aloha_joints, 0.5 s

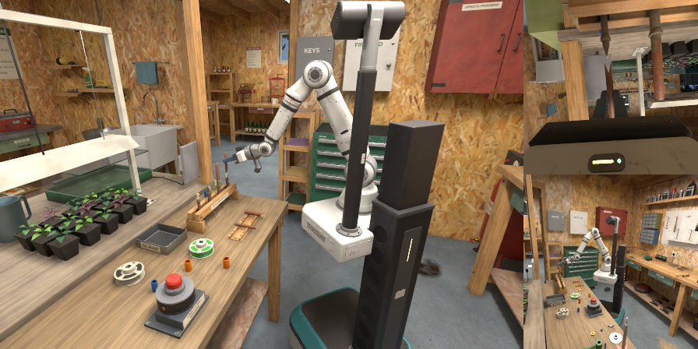R joints -43 23 128 -7 -41 4, 500 426 1005, 64 69 -35, -73 68 0, 10. Torso joints 466. Base. Camera -723 744 1401, 87 -36 -35, -38 -92 -1
[-0.743, 0.403, 2.234, -0.115, -0.709, 0.062, 0.09, 0.466, 0.000, 0.000, 0.000]

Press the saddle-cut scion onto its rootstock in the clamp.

[-0.741, 0.425, 2.234, -0.115, -0.731, 0.059, 0.00, 0.466, 0.000, 0.000, 0.000]
